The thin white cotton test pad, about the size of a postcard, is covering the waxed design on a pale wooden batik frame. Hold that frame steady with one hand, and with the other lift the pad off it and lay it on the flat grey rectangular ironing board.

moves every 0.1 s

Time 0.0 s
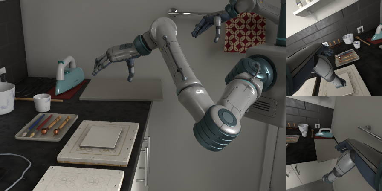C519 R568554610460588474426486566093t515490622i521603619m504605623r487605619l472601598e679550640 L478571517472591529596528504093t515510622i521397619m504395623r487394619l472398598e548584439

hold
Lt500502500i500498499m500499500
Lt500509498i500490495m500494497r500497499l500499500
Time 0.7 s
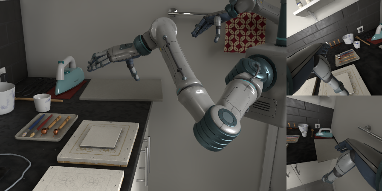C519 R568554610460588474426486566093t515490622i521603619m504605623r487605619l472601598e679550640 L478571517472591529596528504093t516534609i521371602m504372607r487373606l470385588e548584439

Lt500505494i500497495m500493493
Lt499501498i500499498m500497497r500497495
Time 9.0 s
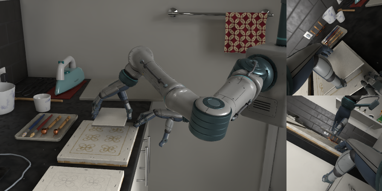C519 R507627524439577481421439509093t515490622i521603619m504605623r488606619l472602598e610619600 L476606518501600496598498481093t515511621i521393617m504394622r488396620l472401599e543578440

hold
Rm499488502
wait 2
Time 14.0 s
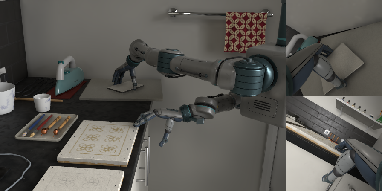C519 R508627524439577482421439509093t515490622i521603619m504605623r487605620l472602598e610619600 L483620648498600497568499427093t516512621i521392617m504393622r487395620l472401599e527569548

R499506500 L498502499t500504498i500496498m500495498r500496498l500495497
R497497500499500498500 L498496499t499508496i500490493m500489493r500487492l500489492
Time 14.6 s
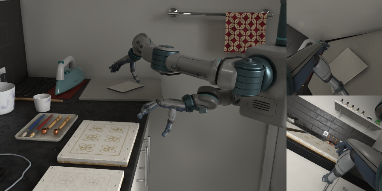C519 R511616525440578481420440509093t515490622i521603619m504597624r487598622l472602598e608616602 L483608646489599506568512427093t515536607i521370600m504370605r487371603l469378579e522564541

R533482511m500510499r500508497e510497520 L512458489513500512500t499502497i500499499r500497496
R532488511r500506498e512499519 L513461487513500512500r500497497
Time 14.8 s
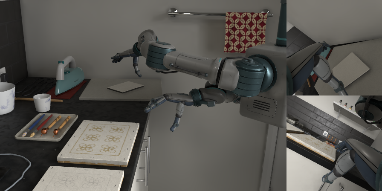C519 R519613528441578481420441510093t515490622i521603619m504603623r487604620l472602598e611615607 L486599644479597516566526430093t515537605i521370599m504368603r487368600l468376577e517560533

R525494508500500499500e510499514 L515467485513501512500
R513498504e506500507 L515476485512501511500
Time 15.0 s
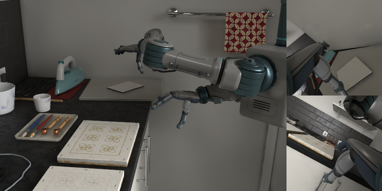C519 R524612529441578481419442510093t515490622i521603619m504604623r487606619l472602598e613615610 L489592641470592526563539432093t515537605i521370599m504368603r487367599l468376577e515557525

R504500501 L513483487511500509500
L508492492506500505500
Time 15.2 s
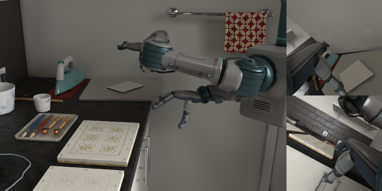C519 R524612529441578481419442510093t515490622i521603619m504605623r487606619l472602598e614615610 L491588638465588533560548436093t515537605i521370599m504368603r487367599l468376577e513556520

hold
hold
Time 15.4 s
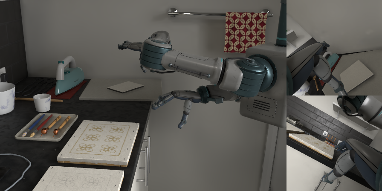C519 R524612529441579481419442510093t515490622i521603619m504605623r487606619l472602598e613615610 L491588638464588533560548436093t515537605i521370599m504368603r487367599l468376577e513556518

hold
hold
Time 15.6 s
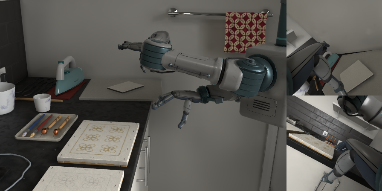C519 R524612529441579481419442510093t515490622i521603619m504605623r487606619l472602598e613615610 L491588638465588532560548436093t515537605i521370599m504368603r487367599l468376577e513556519

L500500500
L501499500
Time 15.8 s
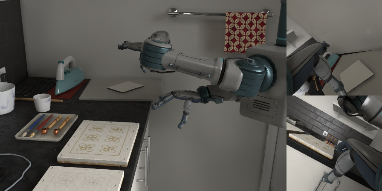C519 R524612529441579481419442510093t515490622i521603619m504605623r487606619l472602598e613615610 L491588638465588532560548436093t515537605i521370599m504368603r487367599l468376577e513556519

hold
hold
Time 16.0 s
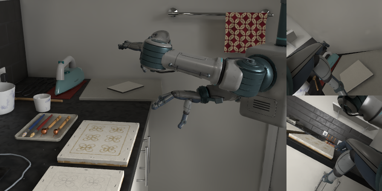C519 R524612529441579481419442510093t515490622i521603619m504605623r487606619l472602598e613615610 L491588638465588532560548436093t515537605i521370599m504368603r487367599l468376577e513556519

hold
hold
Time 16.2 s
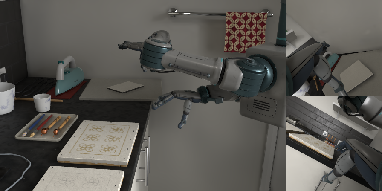C519 R524612529441579481419442510093t515490622i521603619m504605623r487606619l472602598e613615610 L491588638465588532560548436093t515537605i521370599m504368603r487367599l468376577e513556519

hold
hold
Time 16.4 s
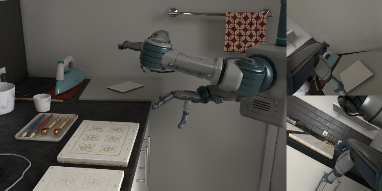C519 R524612529441579481419442510093t515490622i521603619m504605623r487606619l472602598e613615610 L491588638465588532560548436093t515537605i521370599m504368603r487367599l468376577e513556519

hold
hold
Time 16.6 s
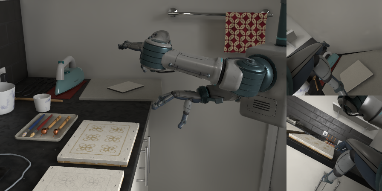C519 R524612529441579481419442510093t515490622i521603619m504605623r487606619l472602598e613615610 L491588638465588532560548436093t515537605i521370599m504368603r487367599l468376577e513556519

done
